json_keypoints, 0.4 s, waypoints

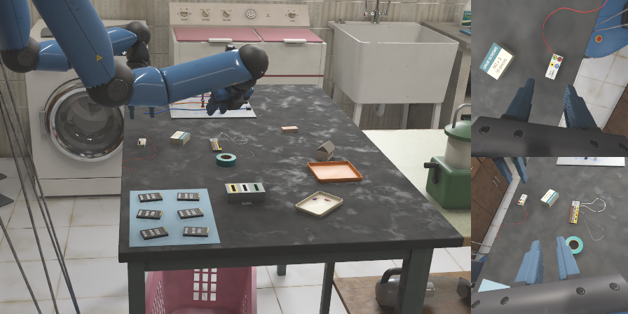R 544 -41 1041, -4 72 -70, 100 6 0, 24. L 438 242 946, 1 -11 -99, -98 22 -3, 46. Base. Camera -66 -1390 1531, 41 83 -39, 90 -43 4
{"right": {"points": [549.0, -126.6, 1124.2, 522.1, -42.0, 1040.5, 566.0, -39.3, 1040.7]}, "left": {"points": [436.4, 255.0, 1064.9, 405.4, 249.5, 944.4, 469.8, 235.1, 946.6]}, "base": [0.0, 0.0, 0.000]}

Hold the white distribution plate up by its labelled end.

{"right": {"points": [582.3, -69.6, 1124.9, 539.0, 7.8, 1041.1, 581.5, 19.2, 1041.3]}, "left": {"points": [440.4, 247.8, 1052.9, 404.0, 246.1, 933.9, 465.4, 221.7, 933.8]}}
